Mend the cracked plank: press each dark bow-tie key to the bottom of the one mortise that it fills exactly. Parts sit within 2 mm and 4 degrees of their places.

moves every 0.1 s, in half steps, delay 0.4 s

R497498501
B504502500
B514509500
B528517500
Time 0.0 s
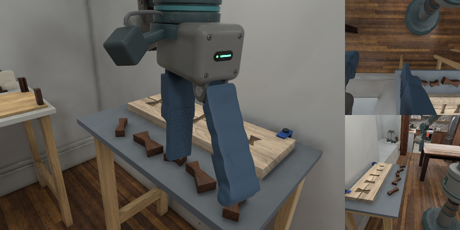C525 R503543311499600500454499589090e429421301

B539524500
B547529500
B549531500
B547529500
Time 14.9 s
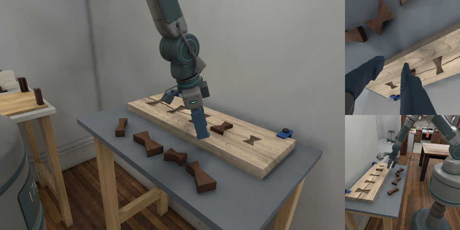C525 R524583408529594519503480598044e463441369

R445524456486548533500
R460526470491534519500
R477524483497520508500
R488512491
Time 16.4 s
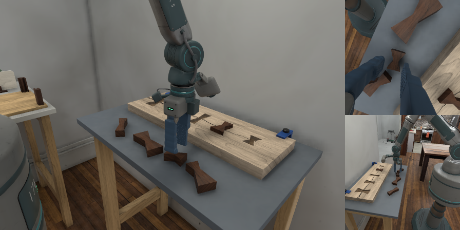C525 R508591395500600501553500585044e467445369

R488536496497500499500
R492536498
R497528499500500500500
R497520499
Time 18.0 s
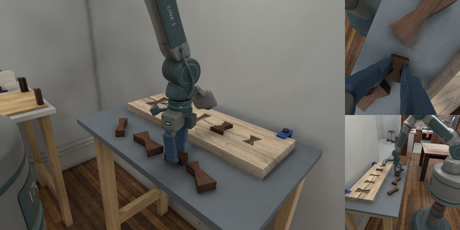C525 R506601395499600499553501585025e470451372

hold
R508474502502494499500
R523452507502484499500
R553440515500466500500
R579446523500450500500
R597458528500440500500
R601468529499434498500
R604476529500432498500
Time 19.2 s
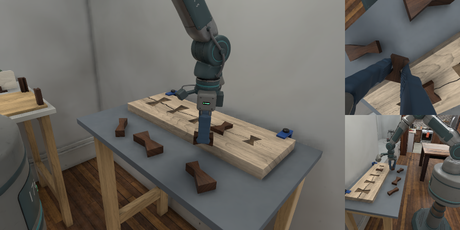C525 R530587402499600500502500600025e474454370

R584506524501444498500
R562510518501458498500
R539510511501472498500
R517506504500486497500
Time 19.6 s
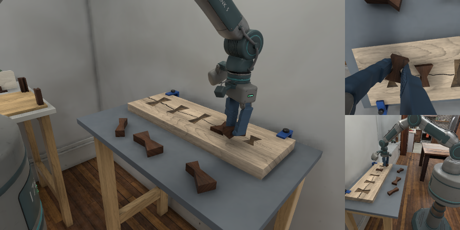C525 R552585409499600500454500589025e483471371

R504500501
hold
hold
R491504495
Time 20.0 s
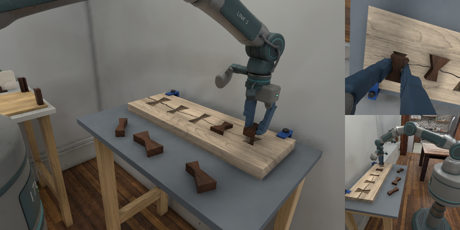C525 R564588412499600500432499573025e487483372

R486510492
R487510493
R490510496
R494508497
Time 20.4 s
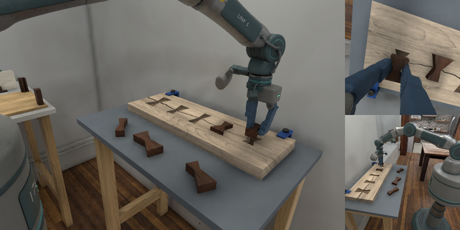C525 R564588412500600500431500573025e487483372

R496508499
R499506499
R499506499
R497506497
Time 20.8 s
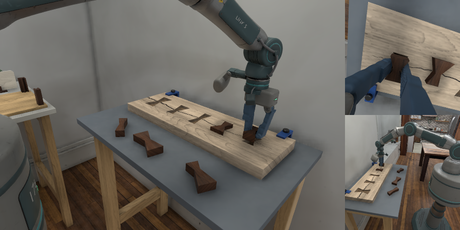C525 R562591411500600500431500573025e487482372

R496506499
hold
hold
R499498499500500500519
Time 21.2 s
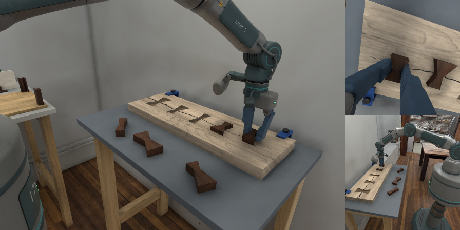C525 R562593411500600500431500573025e487483372

hold
hold
hold
R497496500
R496484502503500497500
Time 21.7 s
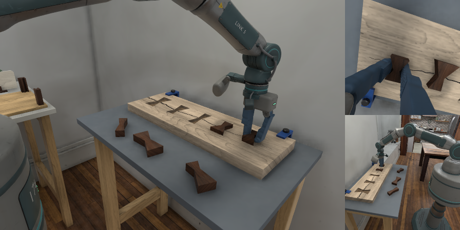C525 R562594411500600500431500573027e487484373

R496468502505500491500
R501460501512500478500
R507462498518500467500
R515472496519500460500
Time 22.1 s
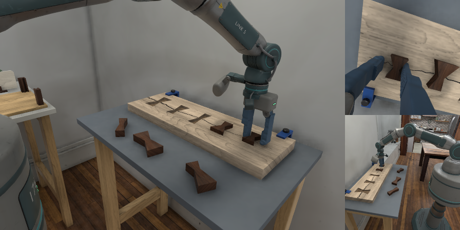C525 R562594411500600500431500573044e487483372

R524484493520500458500
R523496495521500458500
R517502495520500457500
R506506498518500463500
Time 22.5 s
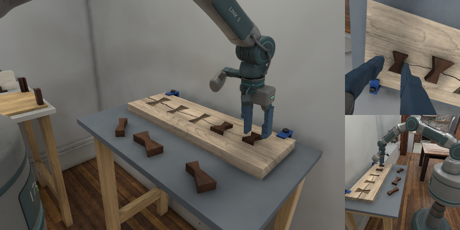C525 R563587411518598509432505573044e482466369

R497510500514500473500
R498512501508500484500
R500512500
R499512498
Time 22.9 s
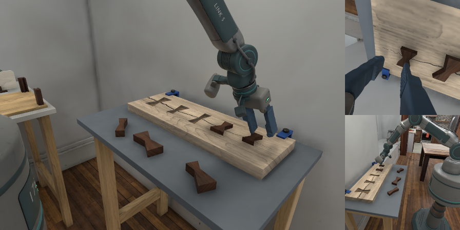C525 R568587410545586522435515574044e480461367

hold
hold
R492496491505510504500
R481480481513522508500
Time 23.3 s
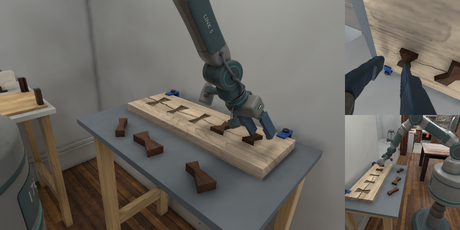C525 R567588411554580527437518575044e480462367

R462468468524540512500
R450464459533552516500
R443476452537560521500
R443488451536562526500
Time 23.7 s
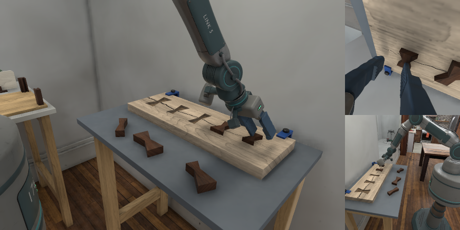C525 R566588410554580526440515578044e479459366

R442496452530564533500
R444498454525560535500
R460498466517546529500
R475500479509528520500
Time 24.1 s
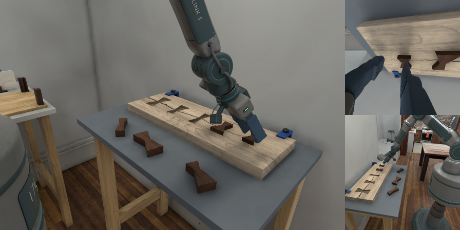C525 R556582401553581524474488596044e474449362

R483502486504518514500
R483500484502516513500
R482498483502518512500
R482498485502520512500
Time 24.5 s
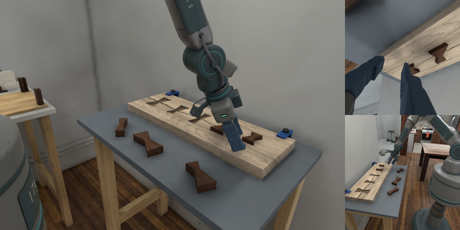C525 R547582393543588519516472595044e472445360

R479500485504522514500
R466504474504538524500
R452508463503554535500
R445510454501564540500
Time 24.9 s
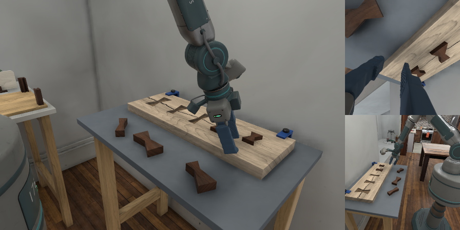C525 R543583390537592516531472591044e471444359

R443512455499568540500
R446516458497564534500
R452520464493556527500
R465524473494542518500
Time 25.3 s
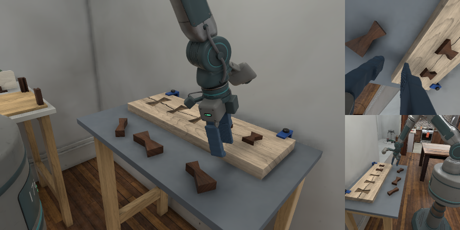C525 R536584384522597509562479576044e471443357

R479522483498528508500
R489514491499514502500
hold
hold
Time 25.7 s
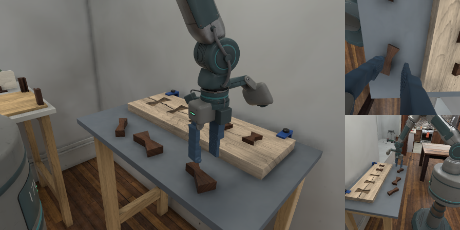C525 R525588376502600501591498542044e474446356

hold
hold
R490512503
R483528505
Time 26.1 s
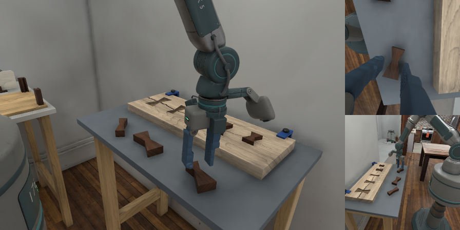C525 R524591374500600500594500533044e475447356

R484536503
R491536501
R496528501
R497518501
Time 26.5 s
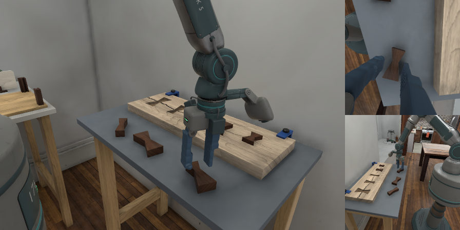C525 R522594375500600500594500533044e476448357

R498508499
hold
hold
R498496499501498498460
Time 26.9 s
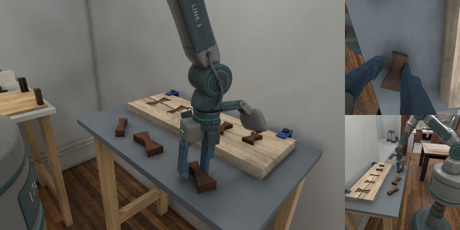C525 R521600375500600500594500533044e478452358

R498498499500498500460
R498498499500500500460
R498498499500502500462
hold
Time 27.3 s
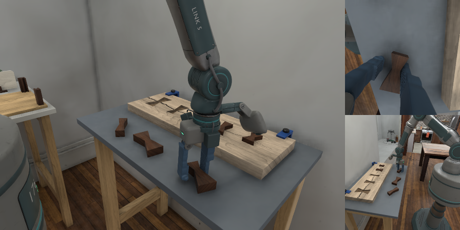C525 R521601375500600500594500534044e479453358

hold
hold
hold
R497480516500490500500
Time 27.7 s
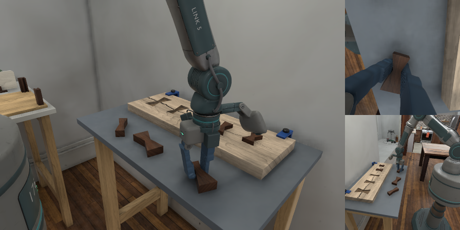C525 R521601375500600500594500533023e479453358

R492462535500476500500
R486454565500460500500
R482460586500446500500
R482464601500438500500
R482470607500434500500
R481474606500434500500
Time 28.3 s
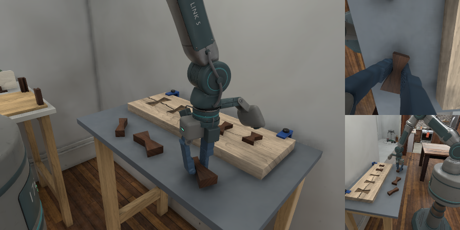C525 R520596380500600500590500544023e475449361

R479478606500434500500
R478480607503436501500
R479482608503436501500
R481482608502436499500
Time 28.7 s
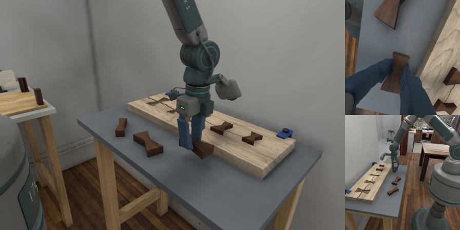C525 R517590401500600499561501579023e468449372

R481486608500436500500
R481488609500436500500
R480490608502436500500
R479492608502436500500
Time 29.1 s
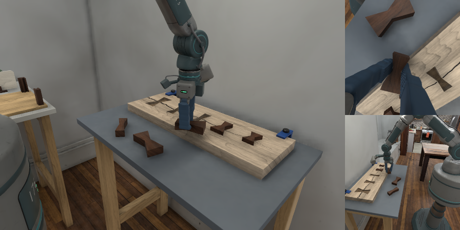C525 R513586424500600500518500598023e463452383

R480496606502438500500
R482502600502444501500
R484508588502452501500
R488516563501464498500
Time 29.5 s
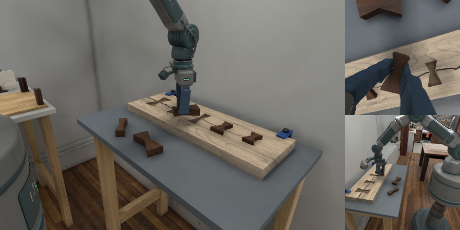C525 R509584447500600499471501596023e459460394

R492518540501478498500
R497510516503490500500
hold
hold
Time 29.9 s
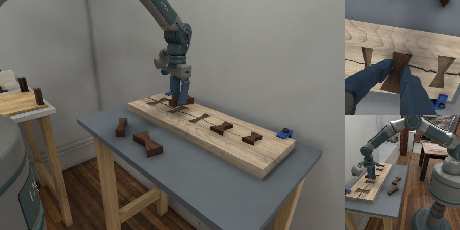C525 R505586468500600499436500577023e456472404

R498496496500500500500
R498498496
R494504489
R490508482
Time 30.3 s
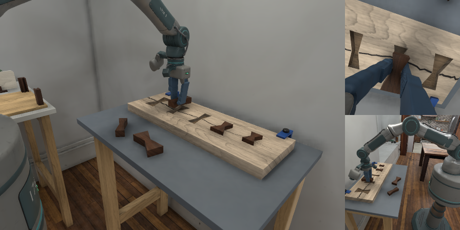C525 R505588471500600500431500573023e456474405

R490510482
R495510487
R498508493
R498506496
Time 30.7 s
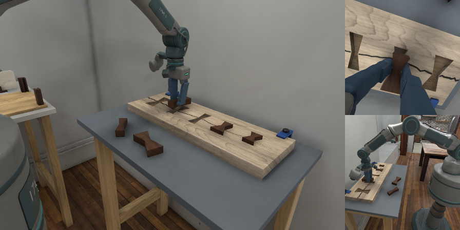C525 R504589470500600500431500572023e456473404

R497506497
R497506497
R500506497
R500504497
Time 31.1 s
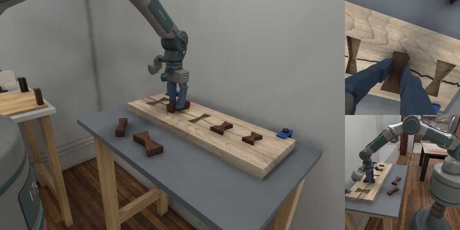C525 R503592468500600500431500572023e456474404

hold
hold
R499498499500500500520
hold
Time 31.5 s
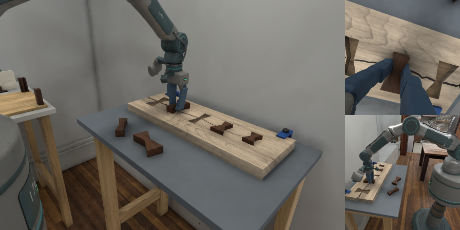C525 R503594468500600500431500572023e457475405

hold
hold
hold
hold
R499496499501500499500
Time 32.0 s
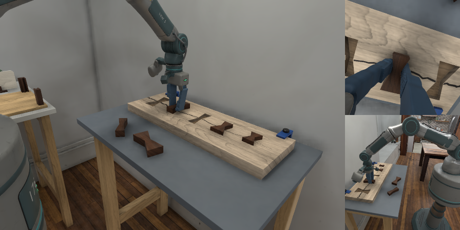C525 R503594468500600500431500573031e457475405

R497482500506500497500
R496468502508500494500
R500460500518500487500
R507464496528500479500
R518472492533500473500
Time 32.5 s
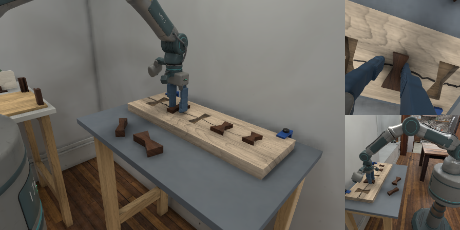C525 R503594468500600500431500572043e456474404

R525484491536500470500
R525496493535500470500
R518504495535500473500
R507508498531500477500
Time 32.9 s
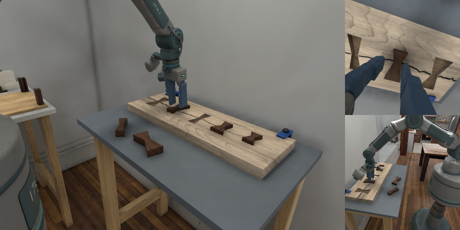C525 R504587469511598515431497572043e453460399

R501510496524500481500
R498512496
R500512497504500495500
R500512497
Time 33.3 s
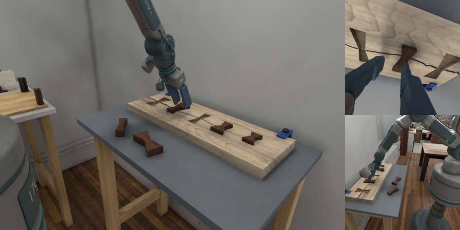C525 R509587468530587539430493571043e453456396

hold
hold
R485494491497496500500
R468476483495490496500
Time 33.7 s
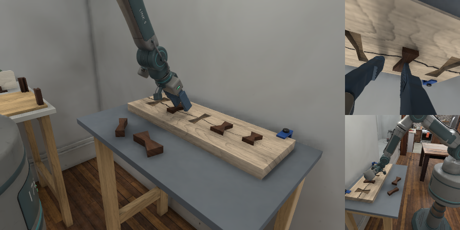C525 R509588467536581546429492570043e453457397

R435466466492478491500
R412462455488468487500
R397478446476462492500
R394492446467458499500
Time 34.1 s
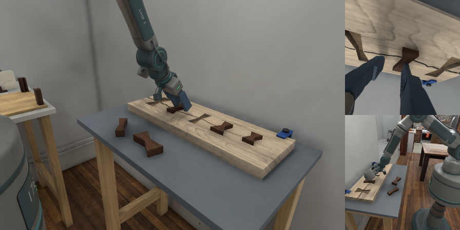C525 R507588467536582546428493569043e452454396

R395502446460458506500
R397506443453458512500
R399510442451458517500
R402514446451458519500
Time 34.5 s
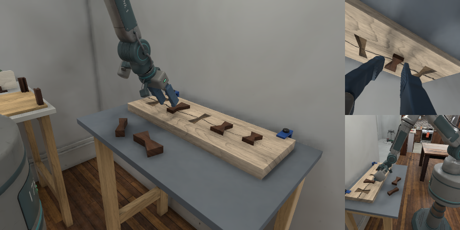C525 R489582457531585544414506550043e443443392

R410520451454460519500
R422522455461464518500
R443526466476472511500
R464524480488482506500
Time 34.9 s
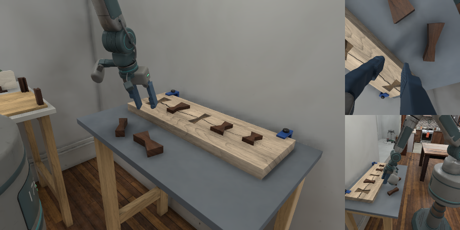C525 R468584446513597522402509519043e436439392

R483516487
hold
hold
hold
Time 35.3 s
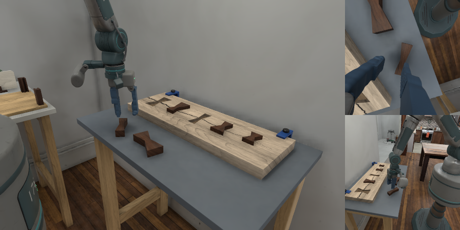C525 R454589438501600501400501494043e433442396

R500512500
R502526500
R502536498
R500534498502500500500
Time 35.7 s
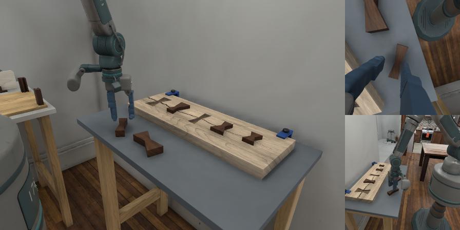C525 R452591437500600500400500492043e433442397

R498528496
R498518498
R500508498
hold
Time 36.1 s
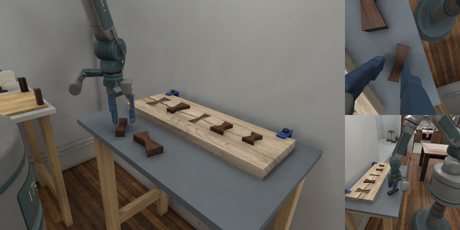C525 R453597437500600500400500493043e435447401

hold
R498496498500500500460
R498498498500500500460
R498498498500500500460
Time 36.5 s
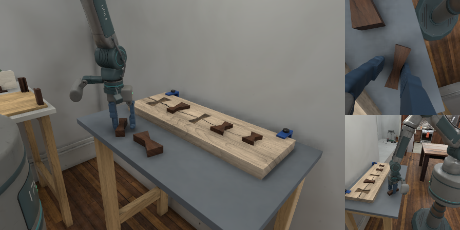C525 R453601437500600500400500493043e436449402

R500498498500500500462
hold
hold
hold
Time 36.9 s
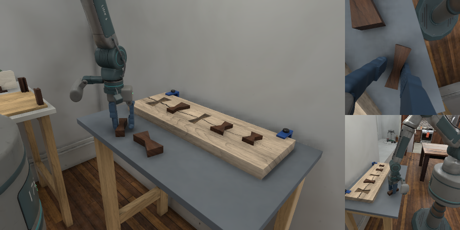C525 R453601437500600500400500493020e436450402

hold
hold
hold
R498496496
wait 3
R510476499500504500500
R526454502500510500500
